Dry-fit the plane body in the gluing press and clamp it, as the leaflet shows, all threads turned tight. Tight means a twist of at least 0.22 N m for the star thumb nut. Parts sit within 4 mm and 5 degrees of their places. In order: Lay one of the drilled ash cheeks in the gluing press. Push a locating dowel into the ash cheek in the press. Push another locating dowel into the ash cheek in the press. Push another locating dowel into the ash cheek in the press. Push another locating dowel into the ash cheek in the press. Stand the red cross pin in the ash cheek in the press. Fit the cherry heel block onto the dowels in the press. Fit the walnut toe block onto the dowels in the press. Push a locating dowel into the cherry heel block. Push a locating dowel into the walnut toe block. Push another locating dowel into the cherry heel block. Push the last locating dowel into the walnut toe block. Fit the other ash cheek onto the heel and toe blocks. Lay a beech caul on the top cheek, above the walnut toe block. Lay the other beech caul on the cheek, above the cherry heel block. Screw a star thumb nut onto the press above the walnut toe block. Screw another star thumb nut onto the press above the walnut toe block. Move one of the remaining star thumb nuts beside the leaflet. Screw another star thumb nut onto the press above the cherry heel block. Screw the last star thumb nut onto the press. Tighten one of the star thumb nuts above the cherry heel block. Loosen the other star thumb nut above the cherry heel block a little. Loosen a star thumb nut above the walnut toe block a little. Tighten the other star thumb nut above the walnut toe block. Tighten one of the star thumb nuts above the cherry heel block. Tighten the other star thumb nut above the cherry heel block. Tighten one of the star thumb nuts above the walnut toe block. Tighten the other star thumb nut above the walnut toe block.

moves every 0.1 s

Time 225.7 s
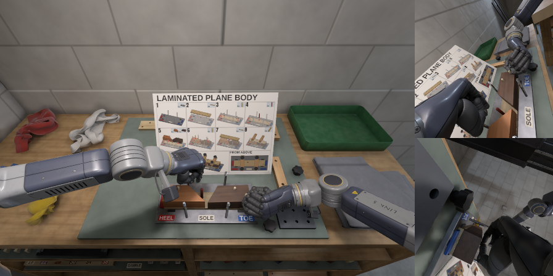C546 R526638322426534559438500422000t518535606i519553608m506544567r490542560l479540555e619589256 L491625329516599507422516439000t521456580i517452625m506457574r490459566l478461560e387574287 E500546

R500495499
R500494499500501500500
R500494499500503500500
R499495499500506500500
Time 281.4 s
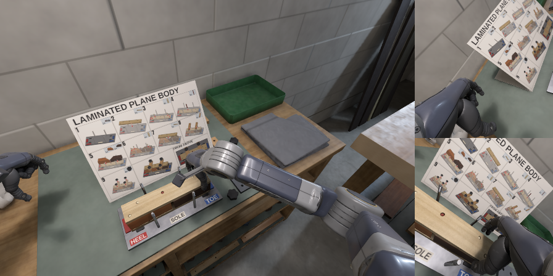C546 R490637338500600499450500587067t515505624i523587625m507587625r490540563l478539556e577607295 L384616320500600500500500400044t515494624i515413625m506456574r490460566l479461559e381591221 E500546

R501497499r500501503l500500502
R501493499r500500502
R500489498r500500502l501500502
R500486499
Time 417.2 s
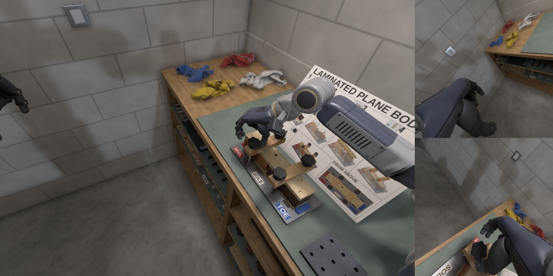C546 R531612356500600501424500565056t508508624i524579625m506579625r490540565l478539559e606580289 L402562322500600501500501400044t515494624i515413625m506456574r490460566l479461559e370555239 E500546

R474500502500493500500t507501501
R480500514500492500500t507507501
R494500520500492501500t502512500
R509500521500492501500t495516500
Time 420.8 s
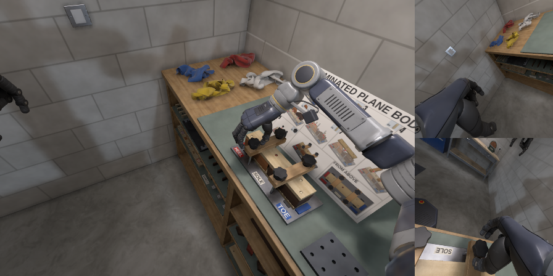C546 R532613354500600500400500490050t515511624i524575625m506576625r490540566l479539559e597580298 L403563322500600500500500400044t515494624i515413625m506456574r490460566l479461559e371555239 E500546

R507498500500481500500i500495500m500496500
R505498500500488500500i500495500m500496500e493493507
R502499499500497500500i500495500m500496500e499495502
R501499498500511500500i500495500m500496500e508501494
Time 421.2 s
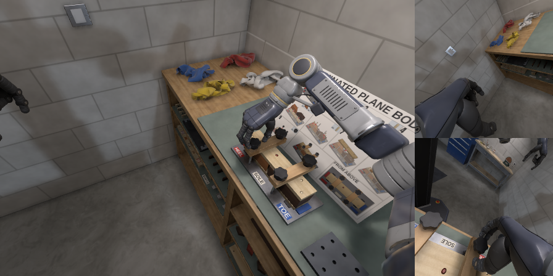C546 R535612354500600500405500468044t515511624i524569625m506570625r490540566l479539559e594577301 L403563322500600500500500400044t515494624i515413625m506456574r490460566l479461559e371555239 E500546

R501500499500524500500i499500500m500496500
R502500499500529500500m500499500
R502499499500530500500t500512499i499495499m500497499r500500499l500500499
R501500499500527500500t501528495i499487496m500490496r500500497l500500498e516503483
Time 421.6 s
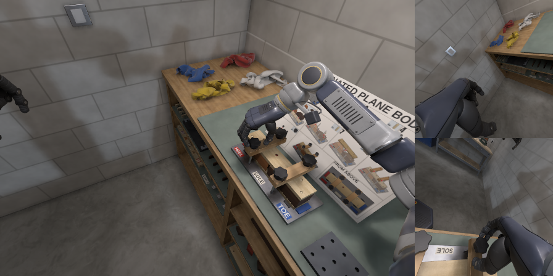C546 R535612354500600500400500507040t515513624i523568625m506568625r490540566l479539559e601580294 L403562322500600500500500400044t515494624i515413625m506456574r490460566l479461559e371555239 E500546

R501500499501523501500t503540488i498480493m499483492l500500497
R501499499501515501500t504538486i497479492m499482492r500500497
Rt505539485i496476491m499479491r500500497l501500498
Rt505539485i496475491m500478491r500500497l501501498
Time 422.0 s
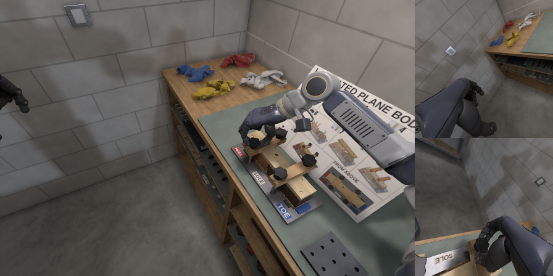C546 R535612354499600500405499530028t515522623i523565625m505565624r490540562l479539556e605581289 L403562322500600500500500400044t515494624i515413625m506456574r490460566l479461559e371555239 E500546

Rr500500497l501501498
R501499500500502500500t504540484r500500497l500500498
R502500499500516499500
R502500499500532499500t504541483m499480490r500501498l500500498
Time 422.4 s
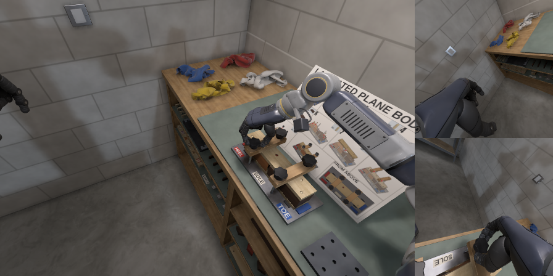C546 R535612354500600500408500539029t516521624i522564625m506565625r490540558l479540553e606581288 L403563322500600500500500400044t515494624i515413625m506456574r490460566l479461559e371555239 E500546

R502500499500540500500e512493488
R502500499500542501500
R502500499500542500500r499501499l500501499
R502500499500540500500
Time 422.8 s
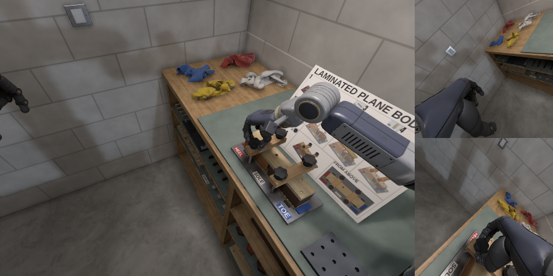C546 R535612354500600500447500585028t516522624i521565626m505565625r490541557l479540552e610578285 L403562322500600500500500400044t515494624i515413625m506456574r490460566l479461559e371555239 E500546

R501499499500526500500
R501499499500510500500t503540484r500502499l500501499
hold
hold
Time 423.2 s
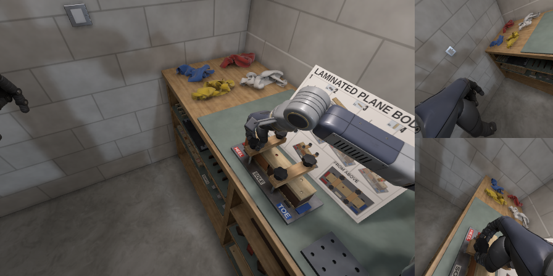C546 R535612354500600500468500595028t515522624i521565626m504565625r490543556l478542551e609577287 L403562322500600500500500400044t515494624i515413625m506456574r490460566l479461559e371555239 E500546

R501500498500517500500
R501500498500535500500e487493518
R501500498500541500500
R501500498500542500500
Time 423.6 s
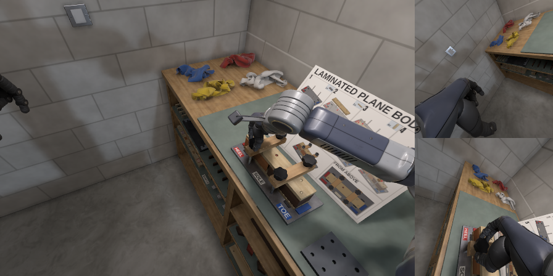C546 R535612354500600500500500600028t515522624i521565626m504565625r490543556l478542551e603576293 L403563322500600500500500400044t515494624i515413625m506456574r490460566l479461559e371555239 E500546

R501500498499542500500e468496529
R500500498499539500500
R500499497500525499500
hold
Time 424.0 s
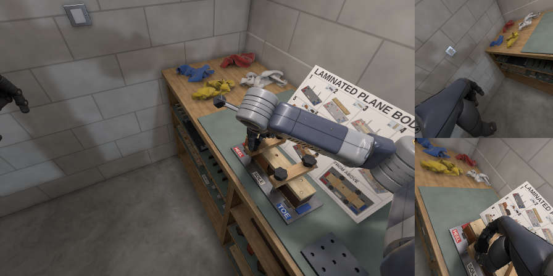C546 R535612354500600501557499582028t515522624i521565626m504565625r490543556l478542551e592575303 L403563322500600500500500400044t515494624i515413625m506456574r490460566l479461559e371555238 E500546

Rt503540484
hold
R500500498t501531490i499481493m501484493
R500500503499493500500t500511498i500493498m500494498
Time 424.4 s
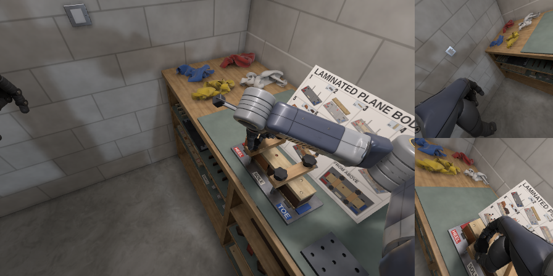C546 R535612354500600501558499582028t515521624i522565626m505565625r490543556l478542551e591575303 L403563322500600500500500400044t515494624i515413625m506456574r490460566l479461559e371555238 E500546

R499501509500485500500t500499500i500501500m500501500
R495502514500477501500t501499500i499503500m500502500e510499493
R491503516500470500500t502501499i499506500m500505500e513498491
R488503516500462500500t501500499i499506500m500505500e515498489
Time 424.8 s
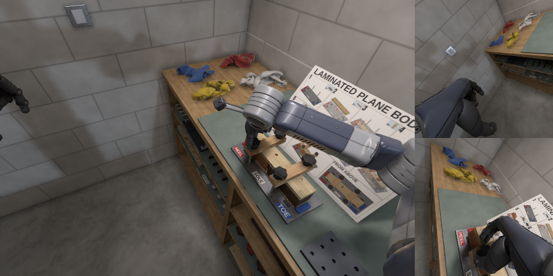C546 R533613360500600500529500596037t515515624i521567625m505567625r490543556l478542551e596575301 L403563322500600500500500400044t515494624i515413625m506456574r490460566l479461559e371555239 E500546

R487501515500455500500t500496499i501513500m500512500r500498504l500498504
R490499512501452501500t499497500i502511500m501510500r500499503l500499503
R493498508501452501500t499500501i502507500r500498506l501498505
R497499505501453501500t497503501r500499504l500500503e509499492
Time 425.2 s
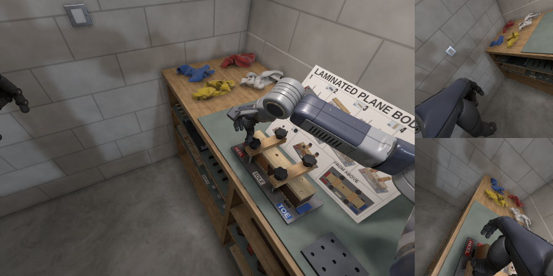C546 R527613364501600499462501593054t520510624i523579625m505578625r490541560l478540554e601576296 L403563322500600500500500400044t515494624i515413625m506456574r490460566l479461559e371555239 E500546

R501499502501455501500t494503500i501500500m501501500r500500504l500500503e505498496
R507500498501455501500t491501500r500500502l500500502
R509501493501454501500t491496500r500500502
R511501486501453501500t493492500r500500502l501500501
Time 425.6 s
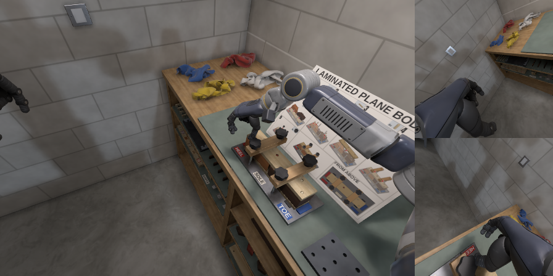C546 R528613364501600500413501549045t513519624i524579625m506579625r490541564l478540558e601577296 L403563322500600500500500400044t515494624i515413625m506456574r490460566l479461559e371555239 E500546

R510500481500452501500t497491500r500500502l501500501e488503509
R509499477500452501500t500493500r500499501e487496512
R508499476500452501500t502497500l500499501e486492513
R506499482500466500500t504502500e489491511
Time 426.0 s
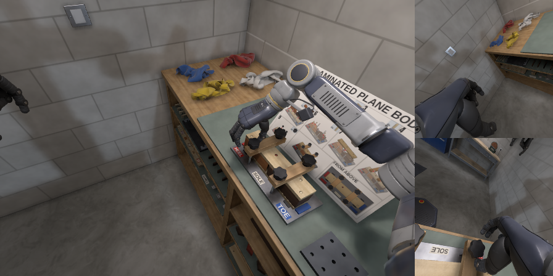C546 R531614355500600500402500480054t511510624i524579625m506579625r490540566l479540559e595577300 L403563322500600500500500400044t515494624i515413625m506456574r490460566l479461559e371555239 E500546

R503499492500486500500t504504500
hold
Rt504504500
R500499498500500500500t504502500i500498500m500499500
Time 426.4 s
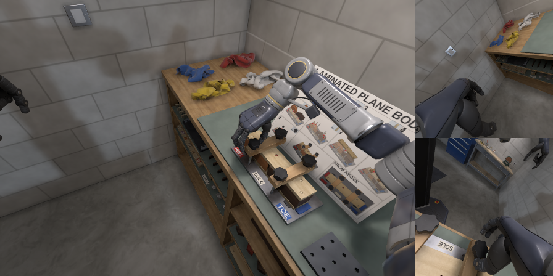C546 R532614353500600500405500468053t513512624i524579625m506579625r490540566l478539559e595576301 L403563322500600500500500400044t515494624i515413625m506456574r490460566l479461559e371555239 E500546

R502498499500495500500t503501500i500495500m500496500
R504497500500489500500t502501500
R506497501500487500500i500495500m500496500
R508497501500486500500i500495500m500496500
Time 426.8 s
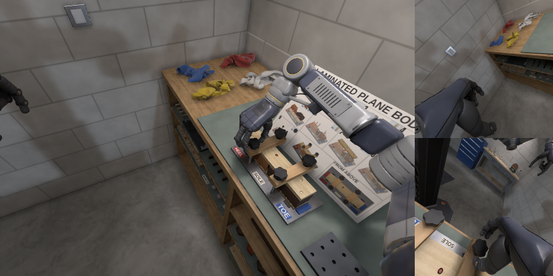C546 R534613354500600500410500455047t515512624i524574625m506575625r490540566l478539559e592574303 L403563322500600500500500400044t515494624i515413625m506456574r490460566l479461559e371555239 E500546

R506498500500485500500i500495500m500496500
R503499500500485500500i500495500m500496500
R501499499500500500500i500495500m500496500e499496502
R500500499500519499500i500499500m500496500e516503489
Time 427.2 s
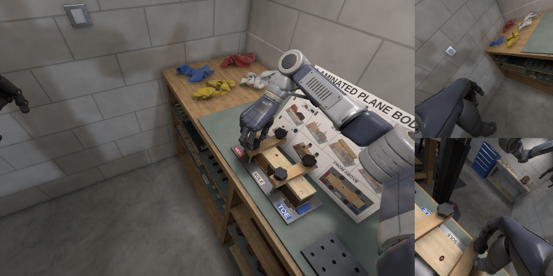C546 R535612354499600500418499443042t515512624i524568626m506570625r490540566l478539559e589572305 L403563322500600500500500400044t515494624i515413625m506456574r490460566l479461559e371555239 E500546

R502500499500531499500i500501500m500496501
R502499499501534500500t500508500i500496499m500498499
R502499499501533501500t501523497i499489497m500492497r500501498l501501498e525508478
R501500499500533501500t503537490i498482494m499485493r500500497
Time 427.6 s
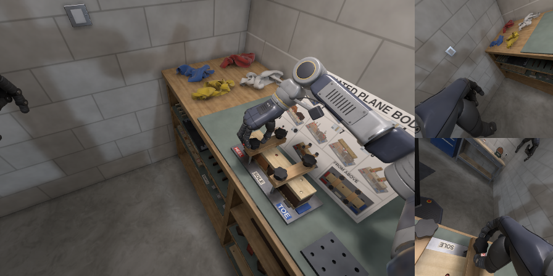C546 R535612354500600500401500487031t515521624i524566625m506567625r490540565l479539559e599576297 L403563322500600500500500400044t515494624i515413625m506456574r490460566l479461559e371555239 E500546

R501500499500534500500t504539485i497479492m499482491r500500497l501500497
R501499500500533500500t504537486r500500497l500500498e518503480
R501499500500533501500t505539484i496476491m500478491r500500497l500500498
R501499500500534501500r500500497l500500498e514494485
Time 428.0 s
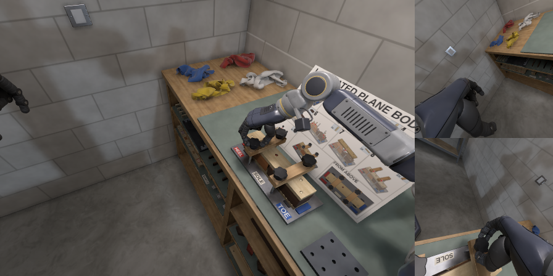C546 R535612354500600500407500536027t514523624i526564625m507566624r490540561l479540556e607578289 L403563322500600500500500400044t515494624i515413625m506456574r490460566l479461559e371555239 E500546

R501499499500534500500r500500497l500501498
R501499499500533500500
R501500499500533500500t509540483i493479492m496477489r500501498l500501498
R502500499500533500500
